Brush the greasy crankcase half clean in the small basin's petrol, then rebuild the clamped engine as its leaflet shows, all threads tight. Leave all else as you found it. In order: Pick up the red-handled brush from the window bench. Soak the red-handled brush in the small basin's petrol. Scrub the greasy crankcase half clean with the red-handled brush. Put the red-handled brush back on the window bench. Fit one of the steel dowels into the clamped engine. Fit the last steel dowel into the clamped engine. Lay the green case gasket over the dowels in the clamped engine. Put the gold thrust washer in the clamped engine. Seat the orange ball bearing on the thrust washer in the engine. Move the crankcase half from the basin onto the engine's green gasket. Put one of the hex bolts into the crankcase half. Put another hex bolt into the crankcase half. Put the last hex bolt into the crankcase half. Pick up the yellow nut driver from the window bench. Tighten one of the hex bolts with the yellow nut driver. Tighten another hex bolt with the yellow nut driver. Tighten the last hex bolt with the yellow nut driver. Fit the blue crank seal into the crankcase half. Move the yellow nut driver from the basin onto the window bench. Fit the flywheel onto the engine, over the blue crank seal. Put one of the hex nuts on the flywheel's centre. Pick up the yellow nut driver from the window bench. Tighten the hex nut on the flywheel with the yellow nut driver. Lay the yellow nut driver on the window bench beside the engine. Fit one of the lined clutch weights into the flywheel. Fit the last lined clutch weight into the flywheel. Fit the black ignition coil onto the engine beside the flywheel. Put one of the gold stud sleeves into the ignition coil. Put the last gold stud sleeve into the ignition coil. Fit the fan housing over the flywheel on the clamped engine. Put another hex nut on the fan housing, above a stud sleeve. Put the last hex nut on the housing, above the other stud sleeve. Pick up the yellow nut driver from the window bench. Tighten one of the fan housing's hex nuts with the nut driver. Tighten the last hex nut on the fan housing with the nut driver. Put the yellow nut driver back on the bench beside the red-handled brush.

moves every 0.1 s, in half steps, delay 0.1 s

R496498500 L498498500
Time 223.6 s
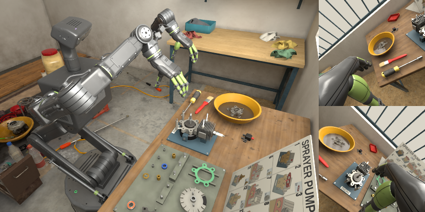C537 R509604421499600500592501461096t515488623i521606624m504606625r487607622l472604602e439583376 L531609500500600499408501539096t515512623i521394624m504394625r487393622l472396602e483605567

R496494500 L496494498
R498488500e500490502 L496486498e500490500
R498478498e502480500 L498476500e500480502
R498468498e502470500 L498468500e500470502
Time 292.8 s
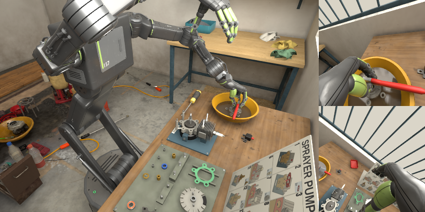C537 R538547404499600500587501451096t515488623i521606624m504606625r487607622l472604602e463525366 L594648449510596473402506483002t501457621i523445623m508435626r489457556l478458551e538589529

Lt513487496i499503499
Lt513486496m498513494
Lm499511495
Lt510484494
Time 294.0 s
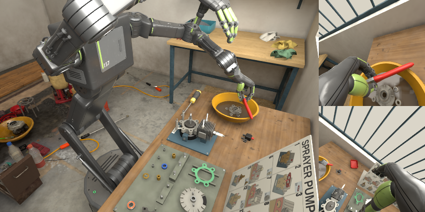C537 R538547404499600500587501451096t515488623i521606624m504606625r487607622l472604602e463525366 L602641454503600491400503495008t514462624i523439624m507439625r489457556l478458551e541583526

L509488507
L500494502
hold
hold
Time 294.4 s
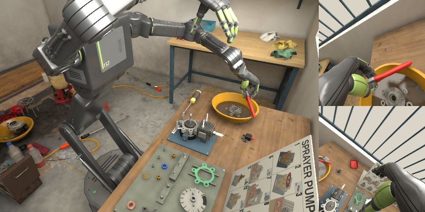C537 R538547404499600500587501451096t515488623i521606624m504606625r487607622l472604602e463525366 L605639456501600499400501500008t514462624i523439624m507439624r489457556l478458551e541581524

L490476499486500499500e496490522
L482456498470500499500
L466466495452498499500
L451492489438498500500
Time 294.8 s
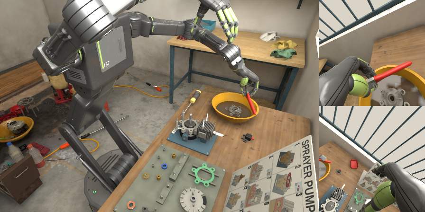C537 R538547404499600500587501451096t515488623i521606624m504606625r487607622l472604602e463525366 L604634455502599488400502500008t514462624i523439624m507439624r489457556l478458551e540580529

L445506486430498499500
L443512484430498499500
L446516482432498499500
L449518483436498499500
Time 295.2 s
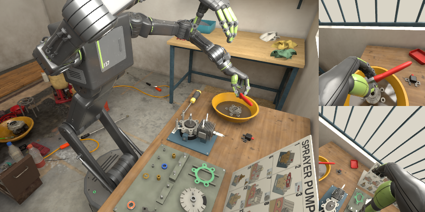C537 R538547404499600500587501451096t515488623i521606624m504606625r487607622l472604602e463525366 L593635451503581442400502497008t514462624i523439624m507439624r489457556l478458551e531586546

L455520483444498498500e457558526
L463520486450500499500
L467520485454500499500
L475530489460498498500t506482493m499507498
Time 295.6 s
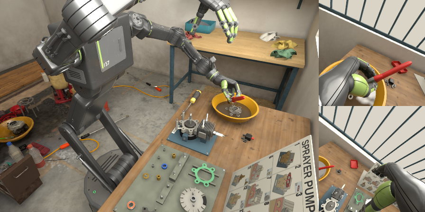C537 R538547404499600500587501451096t515488623i521606624m504606625r487607622l472604602e463525366 L584638446504549413400501496008t514462624i523439624m507439624r489457556l478458551e521599552

L484544494466498499500
L492542501478498500500
L496520502
L498504500
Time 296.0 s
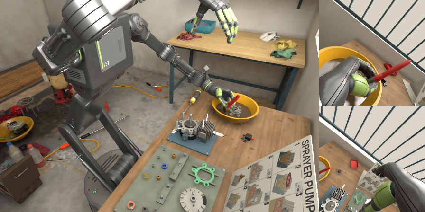C537 R538547404499600500587501451096t515488623i521606624m504606625r487607622l472604602e463525366 L580645445505526404400501495008t515462624i523439624m507439625r489457556l478458551e506621548

hold
hold
L500476500504500498500t506477490i498513495m499509496
L502456498514500497500t506475489m499510495
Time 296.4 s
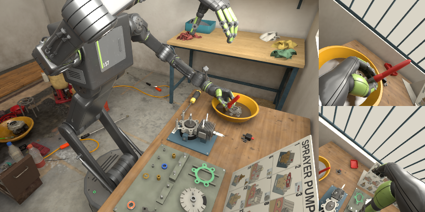C537 R538547404499600500587501451096t515488623i521606624m504606625r487607622l472604602e463525366 L580645445505527404400501495008t515462624i523439624m507439625r489457556l478458551e507620548

L516462498530498497500i498514495
L528488503549498497500t506475489e578404500
L537502508559498496500e570414483
L536512506563500496500e562432468
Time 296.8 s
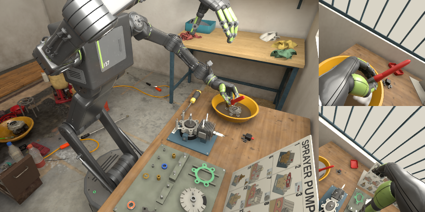C537 R538547404499600500587501451096t515488623i521606624m504606625r487607622l472604602e463525366 L584640445506548412400504495007t515461624i523439625m506439624r489457556l478458551e520603551

L534516503563500496500e553452455
L530522501559500498500e544474446
L522518500544500499500
L508512499
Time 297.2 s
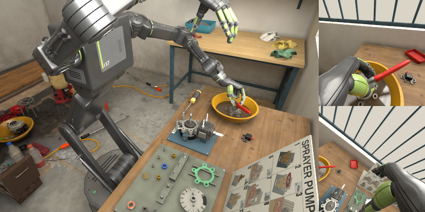C537 R538547404499600500587501451096t515488623i521606624m504606625r487607622l472604602e463525366 L593646447508582443400508497007t515461624i523439625m506439624r489457556l478458551e531592542

L500504500504500498500
L496502502
hold
hold
